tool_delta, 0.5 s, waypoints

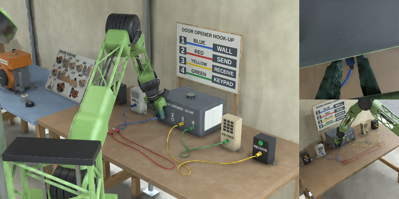R 40 1042 2302, 26 93 26, 70 0 -72, 24. Base. Camera 1880, -1 38 93, 100 2 0

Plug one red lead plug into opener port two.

R472501457506496484501 B500500500
